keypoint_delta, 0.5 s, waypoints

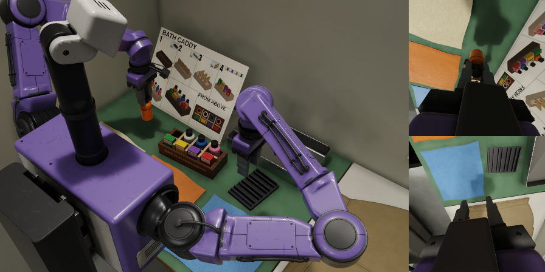R 113 790 690, 0 100 0, 62 0 78, 39. L -205 871 1062, 0 100 0, 55 0 84, 23. Base. Camera 1062, 0 70 71, 100 0 0

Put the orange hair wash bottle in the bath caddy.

R501501500500499500500499500 L604520462497501492506501507 B500500500
